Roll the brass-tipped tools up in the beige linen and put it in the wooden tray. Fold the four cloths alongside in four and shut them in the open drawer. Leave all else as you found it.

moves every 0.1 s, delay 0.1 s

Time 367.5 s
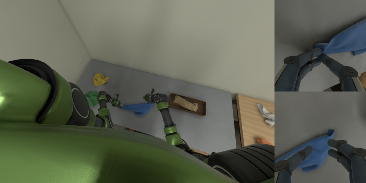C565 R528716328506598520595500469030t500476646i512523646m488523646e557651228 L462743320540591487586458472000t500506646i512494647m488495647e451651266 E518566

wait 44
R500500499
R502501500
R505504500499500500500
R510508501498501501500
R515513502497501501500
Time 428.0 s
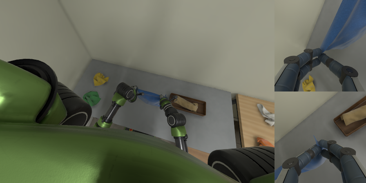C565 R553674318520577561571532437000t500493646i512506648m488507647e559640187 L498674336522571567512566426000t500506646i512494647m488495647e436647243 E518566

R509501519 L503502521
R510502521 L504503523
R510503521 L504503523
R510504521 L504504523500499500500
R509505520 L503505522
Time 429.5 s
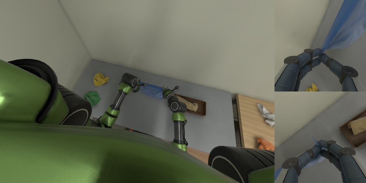C565 R560680337519577561571532437000t500492647i512505648m488507647e554647206 L503681355522571567512566426000t500506646i512494647m488495647e448650258 E518566

hold
hold
hold
hold
hold
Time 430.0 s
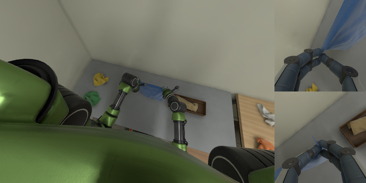C565 R560680337519577561571532437000t500492647i512505648m488507647e554647206 L503681355522571567512566426000t500506646i512494647m488495647e448650258 E518566

hold
hold
hold
hold
hold
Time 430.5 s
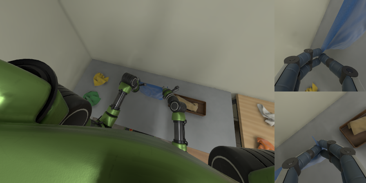C565 R560680337519577561571532437000t500492647i512505648m488507647e554647206 L503681355522571567512566426000t500506646i512494647m488495647e448650258 E518566

hold
hold
hold
hold
hold
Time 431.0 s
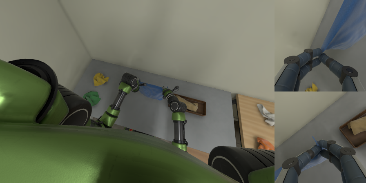C565 R560680337519577561571532437000t500492647i512505648m488507647e554647206 L503681355522571567512566426000t500506646i512494647m488495647e448650258 E518566

hold
hold
hold
R501501496 L498501497
R500503494499500499500 L497502495
R497506490497500500500 L497505490
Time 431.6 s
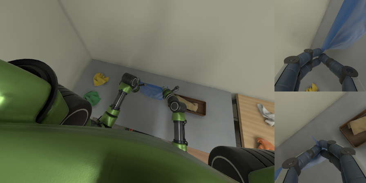C565 R560681336519577561571532437000t500492647i512505648m488507647e554647205 L503681355522571567512566426000t500506646i512494647m488495647e447650257 E518566

R495508487495499500500 L496508486
R494511483494499501500 L495511482
R493512480493499501500 L494512479
R493513477492499501500 L493513477499500501500
R493513476492498500500 L492513476
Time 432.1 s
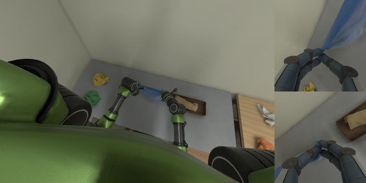C565 R558685331518581555571528436000t500493647i512505648m488507647e554647203 L502685349521571567512566426000t500506646i512494647m488495647e444650253 E518566

R493513476492498501500 L492513476498500501500
R493513476492498501500 L492513476
R493512477492498501500 L492513476498500501500
R494513476492498501500 L492513476498500501500
R494514477492498501500 L492514477497500501500
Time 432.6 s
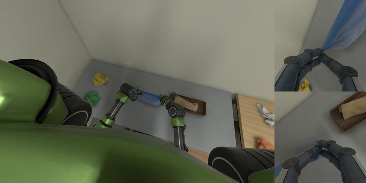C565 R555690322515587547573522435000t500493647i512505648m488507647e555645199 L499690340521573565511565424000t500506646i512494647m488495647e439648246 E518566

R494515477493498501500 L492514477
R493515477493498501500 L492515477498500500500
R493515477494499501500 L492515477498500500500
R493515477494499501500 L492515478497500501500
R494516478495499501500 L492515478
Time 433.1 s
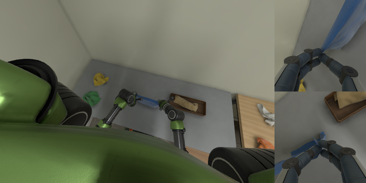C565 R552697312512592538574517435000t500493647i512505648m488507647e555643193 L496697330520575563510562422000t500506646i512494647m488495647e433645238 E518566

R494517478495498501500 L492516478498500501500
R494517478495498501500 L492516478498500501500
R494516478495498500500 L492517478
R494517478494498500500 L493517478498500500500
R494517479494498501500 L493517478497500500500
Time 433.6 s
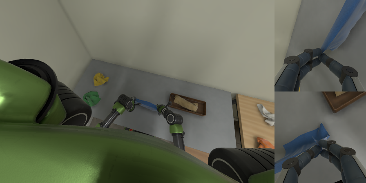C565 R549703304510594532576514436000t500493647i512505648m488507647e556641190 L493703322519577561510560421000t500506646i512494647m488495647e429643235 E518566

R494517479495499501500 L493517479497499501500
R494517479495499501500 L493517480
R494518479495499501500 L493517480498500501500
R495518479495498501500 L492518479498500501500
R494519479495498501500 L492518479497500501500
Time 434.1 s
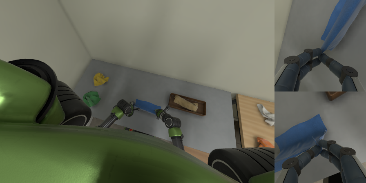C565 R546711295508597525577510437000t500493647i512505648m488507647e558639186 L490711313518580558509557419000t500506646i512494647m488495647e422640232 E518566

R494518480495498501500 L493518480
R495519480494498501500 L493519480498500501500
R495519480494498501500 L493519481498500501500
R495519481495499501500 L493519481
R495518482495499501500 L493517482498500500500
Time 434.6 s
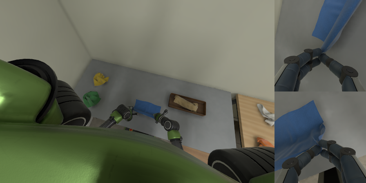C565 R544718288506598518578507438000t500493647i512505648m488507647e559639185 L488718306517581556509555417000t500506646i512494647m488495647e418638232 E518566

R496516484496499500500 L494516484498500500500
R497512488497499500500 L495512488498500500500
R498508491498499500500 L497508492
R499505495 L498505495
hold
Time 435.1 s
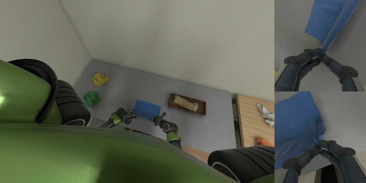C565 R542723283505599514579505439000t500493647i512505648m488507647e561638184 L486724301517582554509553416000t500506646i512494647m488495647e415637233 E518566

hold
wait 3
R501499500 L500498501
R502498502500501500500 L501497503500501501500
R503495507 L503495508
R505494511501502500500 L505493512500502502500
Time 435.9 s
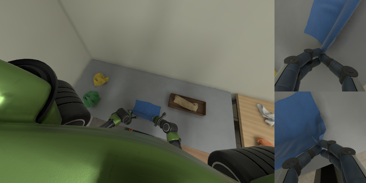C565 R542724283505599514579505439000t500493647i512505648m488507647e560638185 L486724301517583554508553416000t500506646i512494647m488495647e415637233 E518566

R506493516502503500500 L507492516500503502500
R507494519502504500500 L509493519500503503500
R507497521502505500500 L509497521499503503500
R507501522502506500500 L509501523498503503500
R508505522502506500500 L508505523498503503500
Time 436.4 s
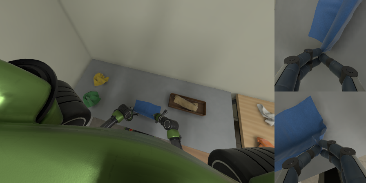C565 R544721289505599516576507435000t500493647i512505648m488507647e558640187 L489721307517583553504553415000t500506646i512494647m488495647e421640235 E518566

R508507522502505500500 L508507522498503503500
R508509521502505500500 L508509521498503503500
R507511520502505500500 L508510521498503503500
R507512520502505500500 L507511521498503503500
R507512520502505500500 L507512520498503503500
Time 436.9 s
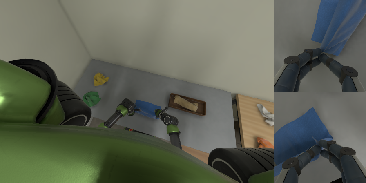C565 R548725299506598518570509429000t500493647i512505648m488507647e556644196 L493725317515586549497550414000t500506646i512494647m488495647e432646242 E518566

R507512520502505501500 L507512520498503503500
R507512520501505501500 L507512520498503502500
R507511520501505501500 L507511521498502502500
R507511520502505500500 L507511521498502502500
R507511519502505500500 L507511520498502502500
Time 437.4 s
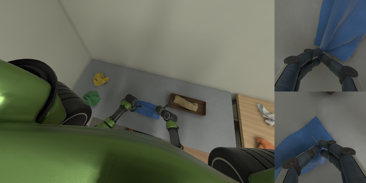C565 R551730307506598519565511425000t500493647i512505648m488507647e555646202 L496730324514587546492548413000t500506646i512494647m488495647e439648248 E518566

R507512519502505500500 L506512519498502502500
R506514517502505501500 L506514518498502502500
R506517516502505501500 L505516516497503502500
R504520511501505501500 L504519512497503503500
R502521506500505501500 L502521507496503503500
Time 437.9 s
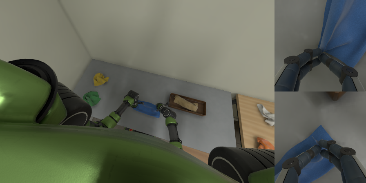C565 R554736315507597522559514420000t500493647i512505648m488507647e555649211 L499736333513590543487544411000t500506646i512494647m488495647e448650259 E518566

R500521501499505501500 L501521502495503503500
R500519499498504501500 L500518499495503503500
R500514498 L499514498496502502500
R500509498499502501500 L499510498
R500505498 L499505499499501501500
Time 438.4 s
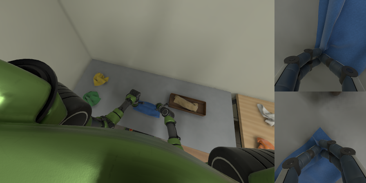C565 R554744316507598520554513417000t500493647i512505648m488507647e556649215 L499744334511592537482538409000t500506646i512494647m488495647e451651264 E518566

hold
hold
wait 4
L499499498
hold
hold
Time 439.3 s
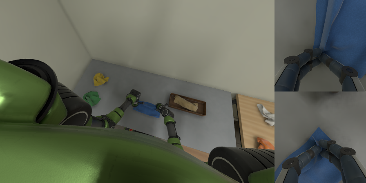C565 R554745316506598519553513416000t500493647i512505648m488507647e556650216 L499745334511593536481537409000t500506646i512494647m488495647e452651265 E518566

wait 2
Rt500509496i500493497m500496498 Lt500493496i500505497m500506497
Rt500498498i500503498m500504499 Lt500503499i500496499m500496499
Rt500486499i500515499m500514500 Lt500515500i500486500m500485500
Rt500482499i500518499m500517500 Lt500518500i500483500m500482500
Rt500484500i500516500 Lt500516500i500485500m500485500
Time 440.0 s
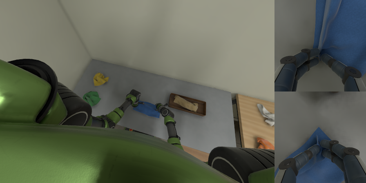C565 R554745316506598519553513416017t500482645i512516646m488517647e556650216 L499745334511593536481537409017t500517646i512484647m488484647e452651265 E518566

Rt500492500 Lt500508500i500492500
Rt500498500i500503500 Lm500497500
Rm500501500
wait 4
R499498499 L500499499
R499497499 L500497499
R499493499 L500494499
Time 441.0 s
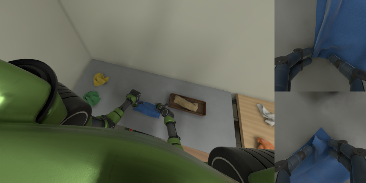C565 R554745316506598519553513416032t500475645i512524646m488524647e556650216 L499745334511593536481537409032t500525646i512476647m488476647e452651265 E518566

R500490499 L500490499
R500484500 L500484499
R500478500 L499478499
R500478499 L499478499
R500485499 L499485499
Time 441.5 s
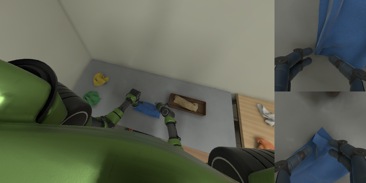C565 R554739316506598519553513416032t500475645i512524646m488524647e555649213 L499739334511593536481537409032t500525646i512476647m488476647e450651263 E518566

hold
hold
L500499500
hold
hold
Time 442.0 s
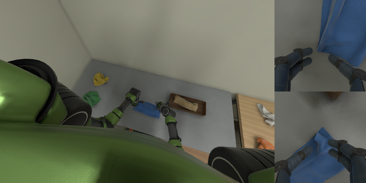C565 R554737316506598519553513416032t500475645i512524646m488524647e555649212 L499737333511593536481537409032t500525646i512476647m488476647e450651262 E518566

hold
R498499499499498500500 L498498499500499499500
R495498500499496500500 L495497499499498499500
R491497502498492500500 L489495498499496498500
R487496503497488500500 L484493498498493498500
R484495504496485500500 L478490497498491497500
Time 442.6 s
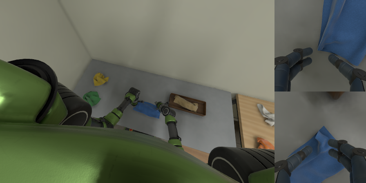C565 R552736317505598518558512419032t500475645i512524646m488524647e556649214 L497736333511593535484537408032t500525646i512476647m488476647e449651260 E518566

R481495504495482500500 L475488497497490497500
R479494505494481500500 L473487496497489497500
R478494505494480500500 L473487497497489497500
R478494506494480500500 L472487497497489497500
R478494506494480500500 L472487497497489496500
